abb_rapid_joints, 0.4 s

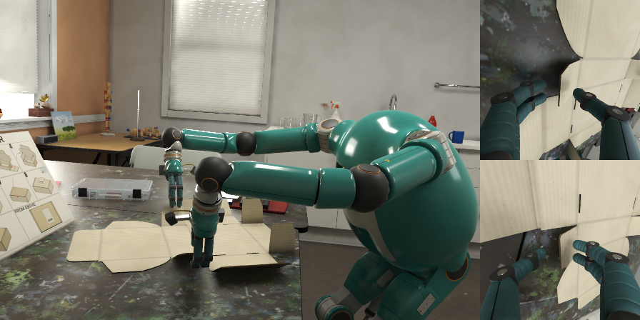R joints 93 55 -46 58 100 -86 -70, 657 -213 795, 0 49 -87, 0 87 49, 41, tips 0 -31 146, 12 28 146, -12 28 146. L joints 97 54 -53 57 -76 82 -69, 663 183 792, 0 -49 -87, -1 -87 49, 41, tips 0 29 145, 12 -29 147, -12 -28 147. Torso joints 342. Base. Camera 854 1056 1144, -30 -94 -15, -95 30 6
T_ROB_R: MoveAbsJ [93.2,55.5,-46.1,58.4,99.8,-85.6,-69.6], vmax, fine, tool0;
T_ROB_R: g_MoveTo 41.2;
T_ROB_R: Set_thumb [0.0,-30.6,145.8];
T_ROB_R: Set_index [11.5,27.7,146.2];
T_ROB_R: Set_middle [-11.5,27.7,146.2];
T_ROB_L: MoveAbsJ [96.9,53.7,-53.0,57.1,-76.2,82.1,-69.0], vmax, fine, tool0;
T_ROB_L: g_MoveTo 40.6;
T_ROB_L: Set_thumb [0.0,29.0,145.2];
T_ROB_L: Set_index [11.5,-29.0,146.8];
T_ROB_L: Set_middle [-11.5,-28.4,146.5];
Set_torso [341.7];
Set_base [0.0,0.0,0.0];

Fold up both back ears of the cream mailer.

T_ROB_R: MoveAbsJ [93.3,53.1,-46.5,59.8,98.5,-84.1,-66.7], vmax, fine, tool0;
T_ROB_R: g_MoveTo 40.6;
T_ROB_R: Set_thumb [0.0,-29.9,145.6];
T_ROB_R: Set_index [11.5,28.0,146.3];
T_ROB_R: Set_middle [-11.5,28.0,146.3];
T_ROB_L: MoveAbsJ [97.1,51.5,-53.5,58.5,-77.3,80.0,-66.1], vmax, fine, tool0;
T_ROB_L: g_MoveTo 40.7;
T_ROB_L: Set_thumb [0.0,29.2,145.2];
T_ROB_L: Set_index [11.5,-29.3,146.9];
T_ROB_L: Set_middle [-11.5,-28.4,146.2];
Set_base [0.1,0.1,0.0];
